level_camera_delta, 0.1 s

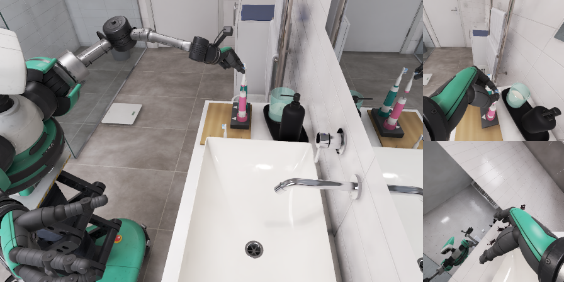R -169 338 196, 99 -1 17, 16 -22 -96, 96, tips 15 -12 123, 21 106 124, 4 106 125, -13 107 122, -28 104 102. L 93 534 955, 68 73 -1, -4 3 -100, 0, tips 15 -38 124, 16 -55 125, 7 -45 62, -10 -43 56, -22 -42 51. Base. Camera 791, -2 68 73, 100 4 0

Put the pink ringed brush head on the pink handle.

R500500500 L500500500496494500500t502477490i505524488r500500500l500500500 B500500500
